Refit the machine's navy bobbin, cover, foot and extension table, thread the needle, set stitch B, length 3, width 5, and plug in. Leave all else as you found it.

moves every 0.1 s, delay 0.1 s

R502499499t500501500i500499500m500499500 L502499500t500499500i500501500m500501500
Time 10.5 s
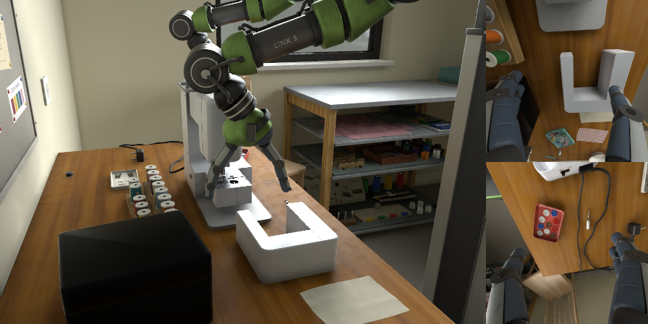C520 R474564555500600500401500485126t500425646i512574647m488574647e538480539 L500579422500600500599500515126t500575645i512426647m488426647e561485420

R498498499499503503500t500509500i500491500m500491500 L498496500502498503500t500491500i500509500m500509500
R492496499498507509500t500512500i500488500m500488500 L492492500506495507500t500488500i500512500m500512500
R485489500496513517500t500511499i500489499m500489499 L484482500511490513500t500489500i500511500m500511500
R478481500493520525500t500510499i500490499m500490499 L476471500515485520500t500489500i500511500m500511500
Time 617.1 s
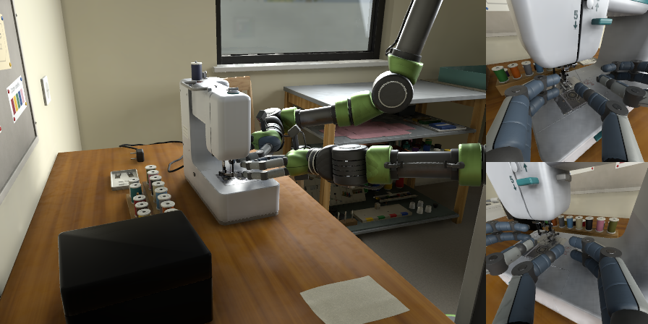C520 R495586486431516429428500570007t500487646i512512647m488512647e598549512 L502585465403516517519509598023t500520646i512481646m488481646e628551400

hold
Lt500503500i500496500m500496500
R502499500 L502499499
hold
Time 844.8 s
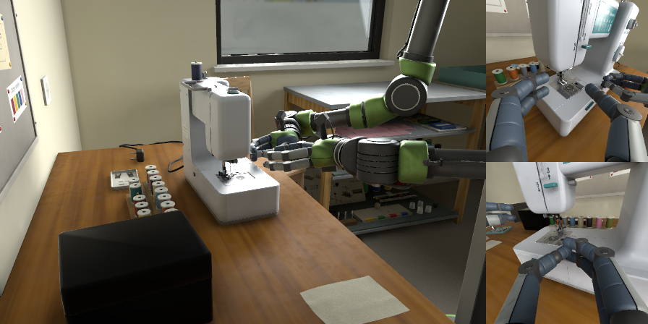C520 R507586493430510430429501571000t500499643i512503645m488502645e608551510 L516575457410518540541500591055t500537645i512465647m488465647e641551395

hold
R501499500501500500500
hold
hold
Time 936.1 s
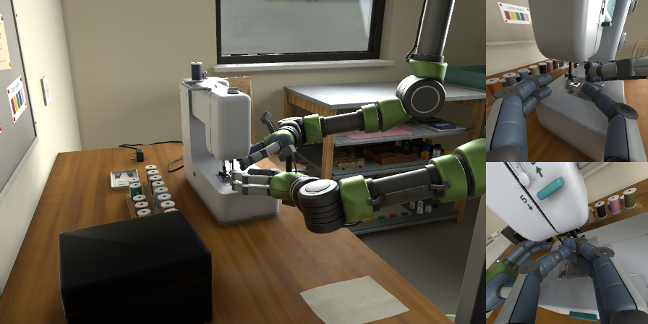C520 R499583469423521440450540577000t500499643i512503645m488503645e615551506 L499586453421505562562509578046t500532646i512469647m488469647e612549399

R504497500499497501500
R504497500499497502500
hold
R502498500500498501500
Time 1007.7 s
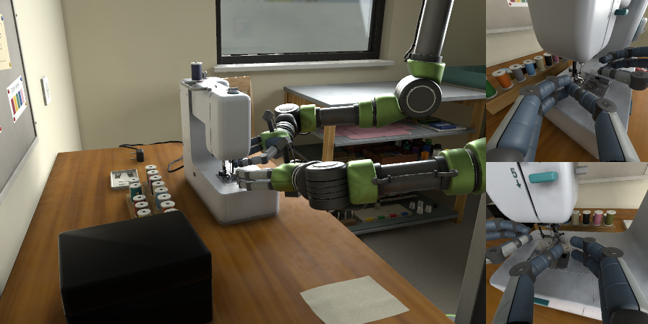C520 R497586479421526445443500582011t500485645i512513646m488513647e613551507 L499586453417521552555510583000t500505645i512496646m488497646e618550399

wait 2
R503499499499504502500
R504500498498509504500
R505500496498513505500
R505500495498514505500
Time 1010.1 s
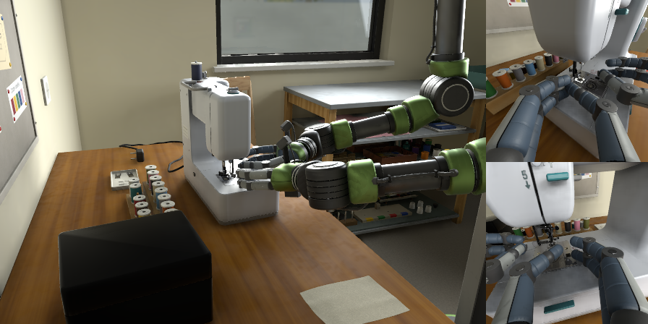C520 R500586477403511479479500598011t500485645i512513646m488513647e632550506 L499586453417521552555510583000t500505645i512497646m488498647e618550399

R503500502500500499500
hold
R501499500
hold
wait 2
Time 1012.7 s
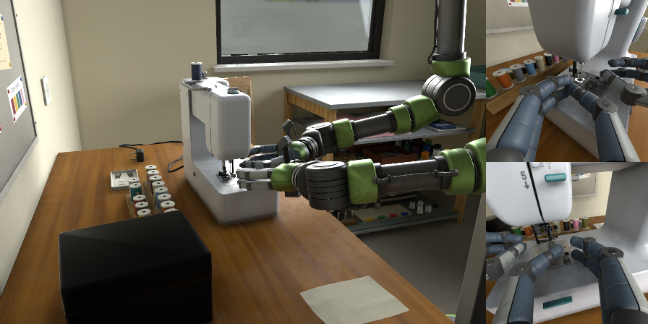C520 R501586477403511480480500598011t500485645i512513646m488513647e633550506 L499586453417521552555510583000t500505645i512497646m488498647e618550399

hold
hold
hold
L501499501
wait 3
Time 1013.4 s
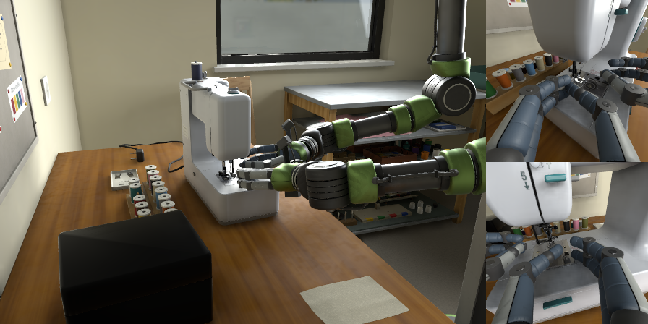C520 R501586477403511480480500598011t500485645i512513646m488513647e633550506 L499586453417521552555510583000t500505645i512497646m488498647e618550399

hold
Lm500501499
hold
hold
L501500499
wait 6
L502499500
hold
L503499500
L503500500m500503499
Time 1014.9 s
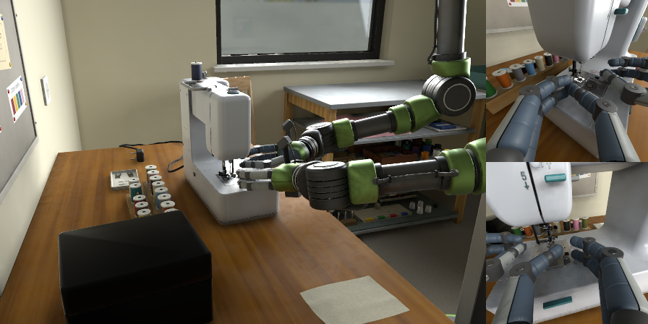C520 R501586477403511480480500598011t500485645i512513646m488513647e633550506 L499587453417521552555510583000t500505645i512497646m488497647e618550399

L503500500
hold
Lm500503499
hold
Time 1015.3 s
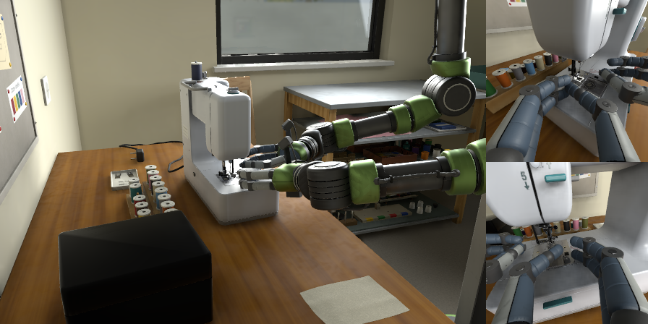C520 R501586477403511480480500598011t500485645i512513646m488513647e633550506 L499587453417521552555510583000t500505645i512497646m488498647e618550399

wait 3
R499499498501500494500
R498498497502499489500
R496496497503499485500
R496496497504500483500
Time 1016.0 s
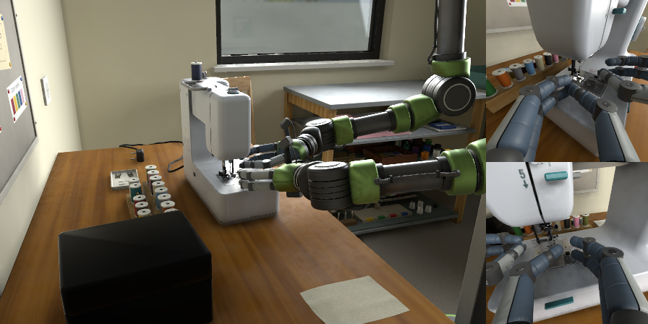C520 R500586477404518479479501598011t500485645i512513646m488513647e633550506 L499587453417521552555510583000t500505645i512497646m488498647e619550399

R495496497504500482500
R495496497504501483500
R497497498503500488500
R499498499502500493500
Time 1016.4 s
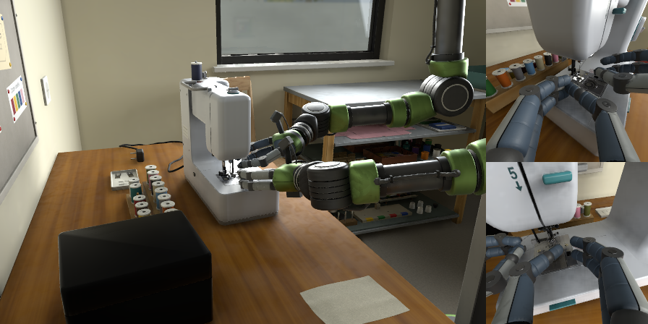C520 R499585476409536480479500598011t500485645i512513646m488513647e631550506 L499587453417521552555510583000t500505645i512497646m488498647e619550399

hold
hold
hold
hold
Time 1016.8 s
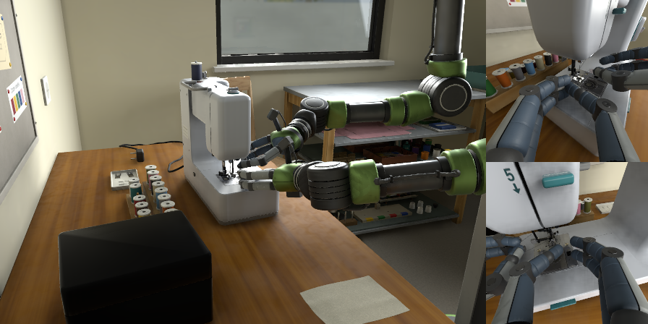C520 R498585476410540481479500598011t500485645i512513646m488513647e630550506 L499587453417521552555510583000t500505645i512497646m488498647e619550399

hold
hold
hold
hold
hold
hold
hold
hold
L501499500
hold
hold
hold
hold
hold
Lm500501499
hold
hold
hold
hold
hold
Lt500497499i500503499m500503499
Li500502499m500502499
hold
Lm500504499
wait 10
L500499499
L499499498
hold
L500499498
hold
hold
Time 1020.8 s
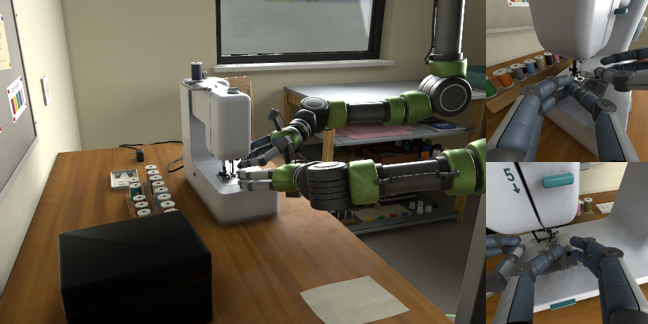C520 R498585476410540481479500598011t500485645i512513646m488513647e630550506 L499587453417521552555510583000t500505645i512497646m488498647e618550399

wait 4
L499499502
L499499504
L498499506
L498499506
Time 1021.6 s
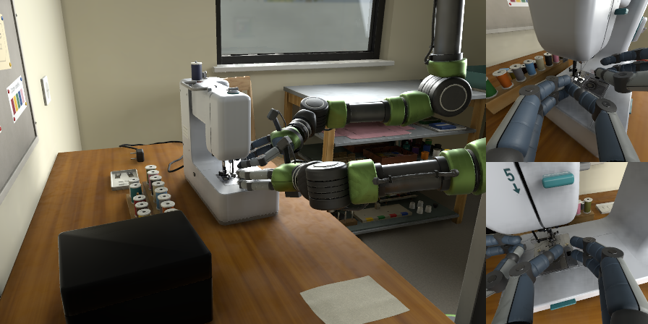C520 R498585476410540481479500598011t500485645i512513646m488513647e630550506 L499587453417521552555510583000t500505645i512497646m488498647e618550399

L497499506
L497499507t500499500i500501500m500500499
L497500507
L497500506
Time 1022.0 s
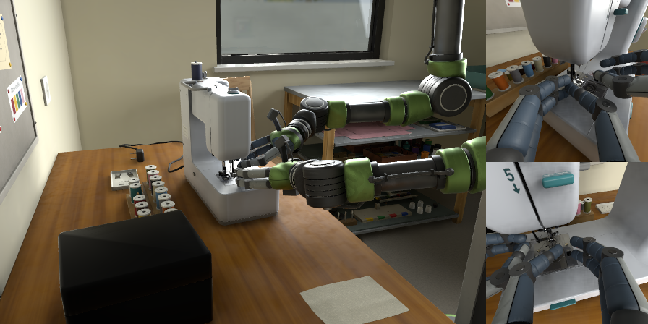C520 R498585476410540481479500598011t500485645i512513646m488513647e630550506 L498586455417521552555510583000t500505645i512496646m488498647e617550399

L498501505t500498499
L498500504i500502499m500502499
Lt500496498i500504498m500505498
hold
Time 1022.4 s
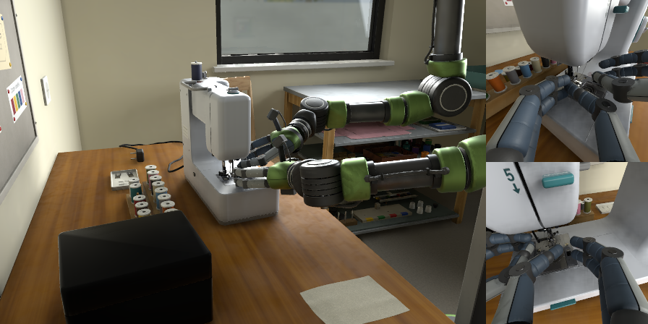C520 R498585476410540481479500598011t500485645i512513646m488513647e630550506 L497587457417521552555510583000t500505645i512496646m488497646e615549400

Lt500497499i500502499m500504499
Li500502499
Li500503499m500505499
Lt500496498m500505498
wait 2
R499500502499496502500 L501499501
R498500503498491504500 L501499501501499500500
R497501504498487506500 L502499502
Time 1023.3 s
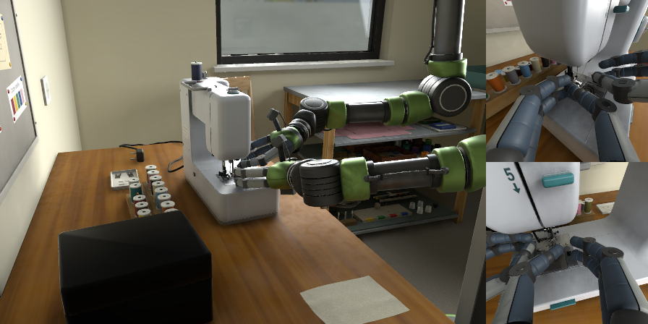C520 R498586476410539479477500597011t500485645i512513646m488513647e630550506 L497587457417521552555510583000t500505645i512497646m488498647e615549400

R497500505498485507500
R497500505497484507500 L502498502
R497500505497484507500 L502498501500500501500t500497499m500502499
R497500505497483507500 L503498501500499501500
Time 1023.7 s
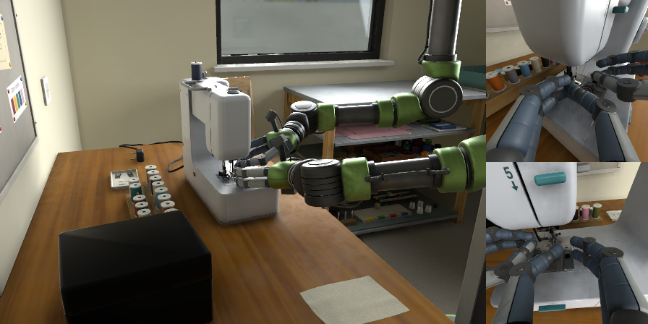C520 R497586477413532464462501593011t500485645i512513646m488513647e625551505 L497587458417521552554509584000t500505644i512497646m488498646e616549400

R496500504497484507500 Lt500496498m500503498
R495500504496483507500 L503498501m500502499
R493500503495483507500 L502499501t500498499i500502499m500501499
R492500503495483507500 L503499502501499501500
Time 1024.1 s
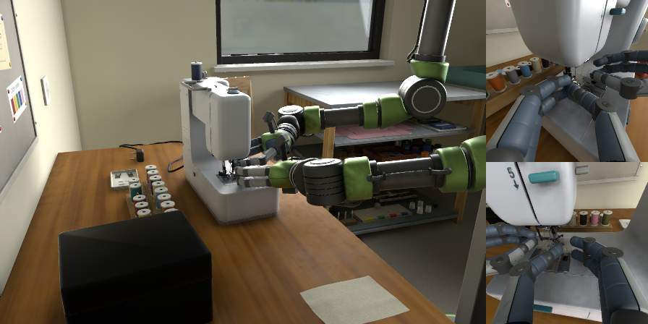C520 R496586478418524448446500584011t500485645i512513646m488513647e616551506 L498587458416520551553510584000t500504644i512497646m488497646e617550400

R491500503494483507500
R491500503494483507500 L503499502501498501500
R492499503494484507500 Lt500497499m500503499
R494499502496488505500 L503498501500498501500t500498499
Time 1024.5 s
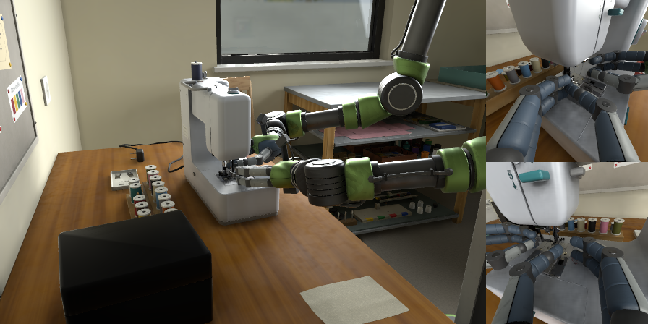C520 R493586478428514432432500573011t500485645i512513646m488513647e603550509 L498587458415519550552510585000t500505644i512497646m488497646e618550400

L503499501500498501500m500502499
L503499501500498501500
L503499501501498501500
L503499501501498501500
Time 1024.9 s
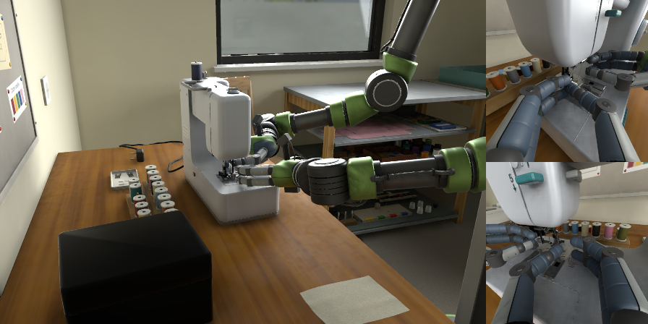C520 R492586479433510426426500567011t500485645i512513646m488513647e594548512 L498586459414518548550510586000t500505644i512497646m488497646e619550400

L503499501501498501500
hold
hold
hold
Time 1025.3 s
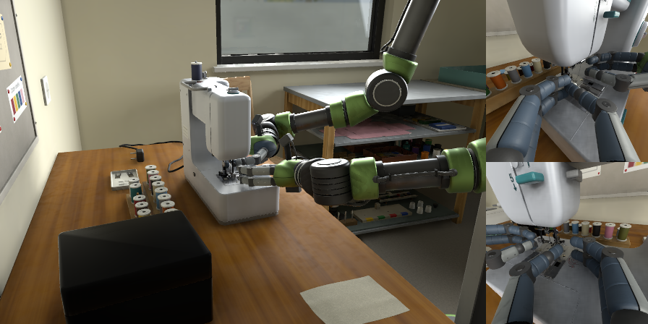C520 R492586479433510426426500567011t500485645i512513646m488513647e594548512 L499586459413517547549510587000t500505644i512497646m488497646e620550400

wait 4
R501499499 L501497496503500501500
R500499499501499499500 L501495493506499502500
R499499498 L499493489509499503500
R499498498502499499500 L495493488511499503500
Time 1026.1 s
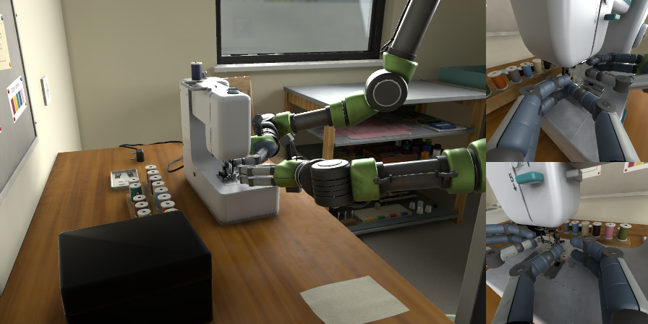C520 R492586479433511426426500567011t500485645i512513646m488513647e594548512 L499586458413516547548508587000t500505644i512497646m488497646e620550400

R499499498502499499500 L492494489509499503500t500497499i500503499m500503499
R498499499502500498500 L490496492t500496499
R498499499502500498500 L489497495t500495498i500504498m500504498
R498498499502500498500 L489498497t500498499i500501499m500501499
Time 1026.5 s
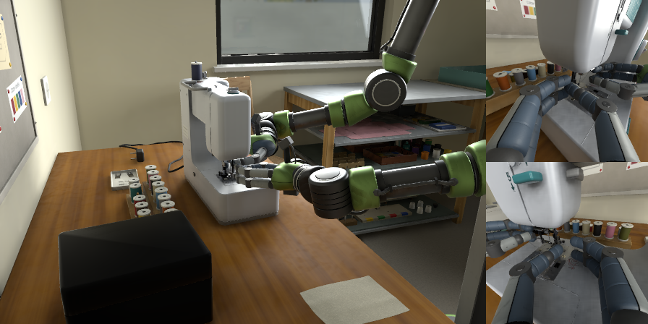C520 R491586478434513426425500566011t500485645i512513646m488513647e593548512 L497584455412509547547501588000t500505645i512497646m488497646e618550400

R499498498502499499500 L491499500t500499500
R499498498502499499500 L494499501m500502499
L498499502t500497499i500503499m500503499
R500499499
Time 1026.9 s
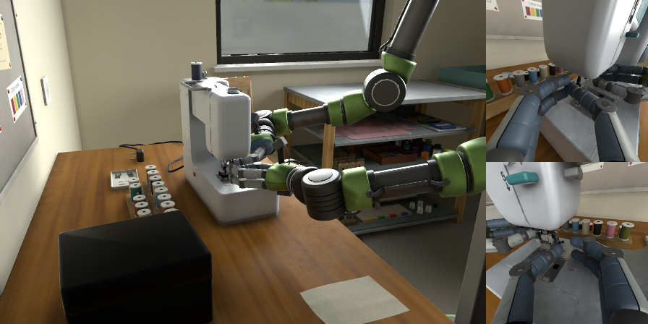C520 R490586478435516426425500566011t500485645i512513646m488513647e593548512 L494584455412508547547500588000t500505645i512496646m488497646e615549400

L502499502i500504499m500504499
L503499501t500496498
L503499502
L504500502t500499499i500502499m500502499
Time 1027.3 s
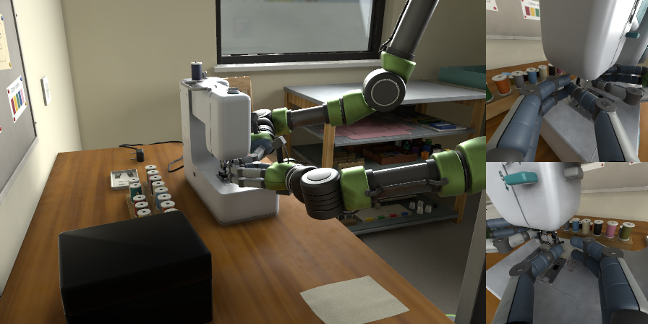C520 R490586478435516426425500566011t500485645i512513646m488513647e593548512 L494584456412508547547500588000t500504645i512497646m488497647e615549400

Lt500501500i500500499m500500499
L504500502t500498499i500502499m500504499
L504499502m500504499
L504499502m500502499
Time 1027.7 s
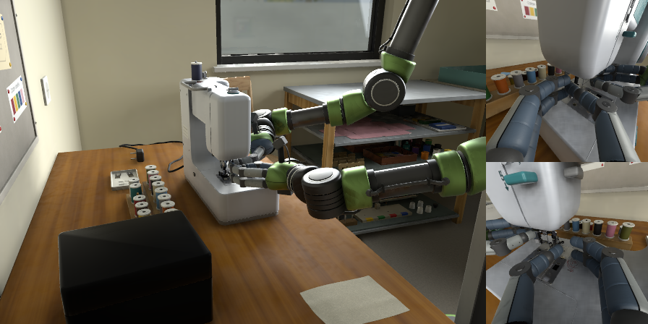C520 R490586478435516426425500566011t500485645i512513646m488513647e592548512 L494584456412508547547500588000t500505645i512496646m488497646e615549400

L504499502t500496499i500503499m500502498
Lt500495498i500504499m500504498
L503499502t500495498i500505498
L503499501t500498499i500502499m500502499
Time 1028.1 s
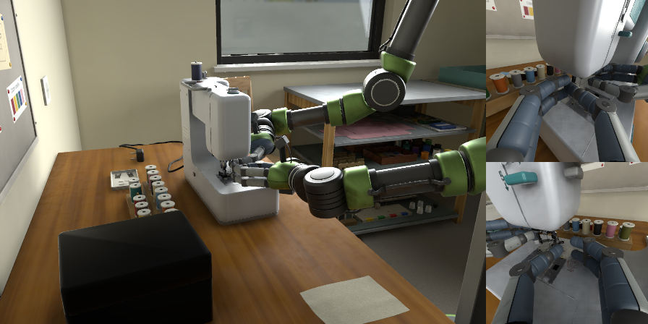C520 R490586478435516426425500566011t500485645i512513646m488513647e592548512 L495584457412508547547500588000t500504645i512497646m488497646e616549400

L503499502t500499500i500501500m500501500
L503499501
L503499501
Lt500501500m500501499
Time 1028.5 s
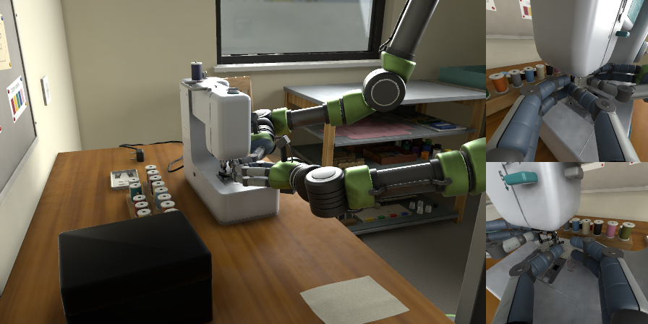C520 R490586478435516426425500566011t500485645i512513646m488513647e592548512 L496584457412508547547500588000t500504645i512496647m488496647e617550400

Li500501499
Lt500497498i500503498m500506498
Lt500496498i500504498
Lt500495498m500507498
Lt500495498i500505498
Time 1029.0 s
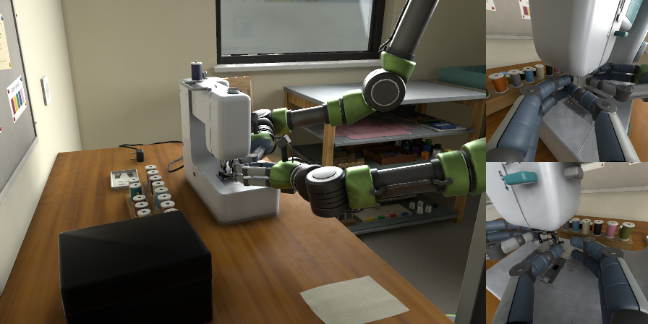C520 R490586478435516426425500566011t500485645i512513646m488513647e592548512 L496584457412508547547500588000t500504644i512497646m488497647e617550400

Lt500494498m500507497
Lt500497499i500503499m500505498
Lt500498499i500502499
hold
Lt500497499i500503499
Lt500496499
Lt500496498i500504498m500506497
Li500503499m500505498
Lt500497499
hold
Lt500496498
Lt500497499
hold
Lt500497498
Lt500498499
Lt500497499
Lt500496498i500504498m500506497
hold
Lt500497499i500503499m500505498
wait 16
L500499501500500499500
hold
hold
Lt500496498m500506497
Li500504498m500507497
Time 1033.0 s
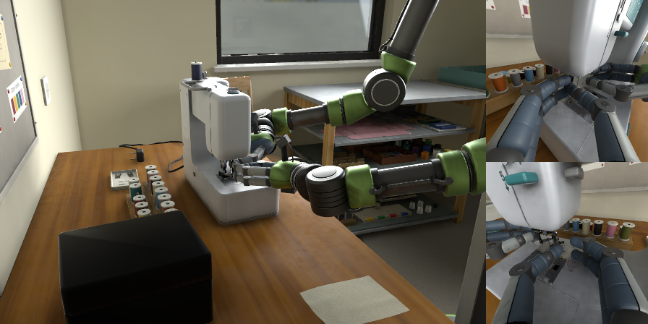C520 R490586477435516426425500566011t500485645i512513646m488513647e592548512 L496584458412509547547500588000t500504645i512497647m488497647e617550400

Lt500495498i500505498
Lt500494497i500506497m500508496
Lt500493497m500509496
Li500506497
L501500500t500493497
hold
hold
L501499500500500501500
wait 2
L501499500500500501500
hold
Lt500495498i500505498m500508497
Lt500497499i500503499m500506498
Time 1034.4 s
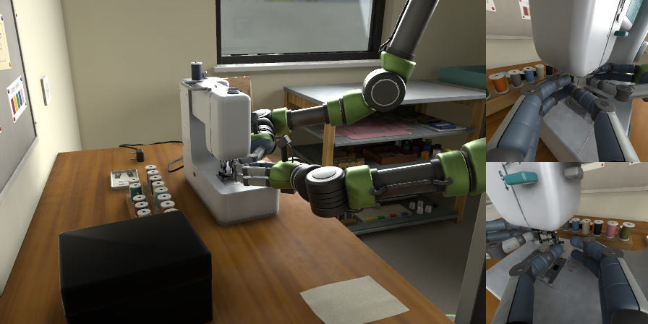C520 R490586478435516426425500566011t500485645i512513646m488513647e592548512 L496584457412508547547501588000t500503645i512497646m488497647e617550400

Lt500498499i500502499m500505498
Lt500497499i500503499
Lt500496498i500504498m500506497
Lt500495498i500505498m500507497
Lt500494497i500506497
Lt500498499i500503499m500505498
R502499501 Lt500497499
Lt500498499
Lt500497498
Lt500496498i500504498m500506497
hold
Lt500497499i500503499m500505498
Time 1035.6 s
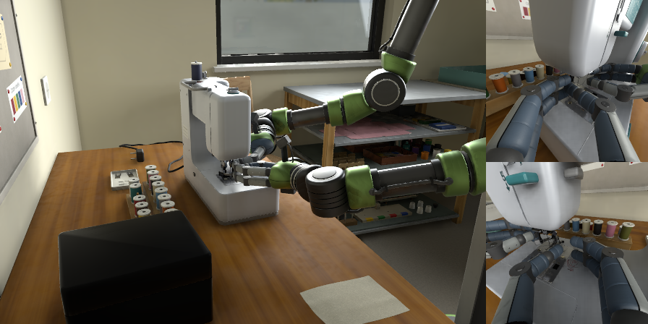C520 R490586478435516426425500566011t500485645i512513646m488513647e593548512 L496584457412508547547501588000t500504645i512497647m488497647e617550400

Lt500496498i500504498m500506497
Lt500495498
Lt500496498
Lt500497499i500503499m500505498
Li500502499
Li500503499
Lt500496498i500504498m500506497
R502499501500499500500 Lt500497499i500503499m500505498
hold
R502499501
Li500504498
Li500503498
hold
Lm500506498
Li500503499m500505498
hold
Li500504499m500506498
Li500503499m500505498
hold
R502500500 Lt500496498i500504498m500506497
R502500501 Lt500495498i500505498m500507497
R503500501499500500500 Lt500494497i500506497m500508496
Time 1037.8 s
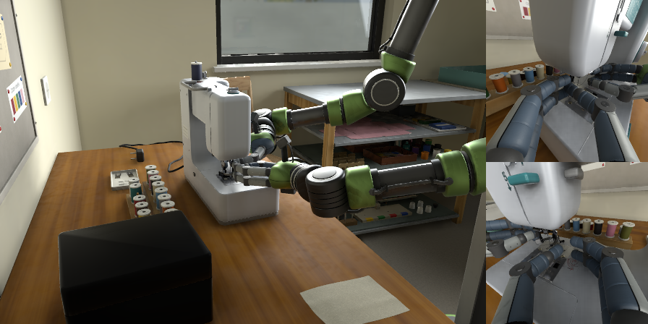C520 R491586478436517425424500565011t500485645i512513646m488513647e592548512 L496584457412508547547501588000t500504645i512497647m488497647e617550400

Lt500497498i500503498m500506497
Lt500496498i500504498
Lt500495498m500507497
Lt500496498m500506497
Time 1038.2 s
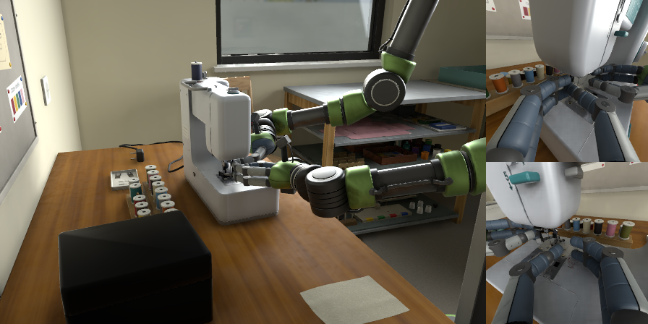C520 R491586478436516425424500565011t500485645i512513646m488513647e593548512 L496584457412508547547501588000t500504645i512497646m488497647e617550400

R501499500 Lt500495498m500507497
Lt500494498i500505498
Lt500497499i500503499m500506498
Lt500498499m500505498
hold
Lt500497498
Lt500497499
R502499500500499501500
R502499501 Lm500506498
Lt500496498i500504498m500506497
R502499501
hold
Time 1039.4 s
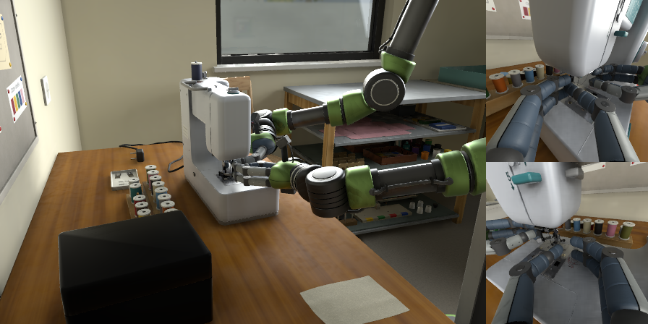C520 R491586479436515425424500565011t500485645i512513646m488513647e592548512 L496584457412508547547501588000t500504645i512497647m488497647e617550400

Lt500495498i500505498m500507497
Lt500496498i500504498
Lt500498499i500503499m500505498
hold
Lt500497499
Lt500496498i500504498m500506497
Lt500497499i500503499m500505498
hold
L501499499t500499499i500501499m500502498
L501499498t500502500i500498499m500499499
L501499496500500499500t500510501i500490500m500490500
L501500495t500505501i500495500m500495500
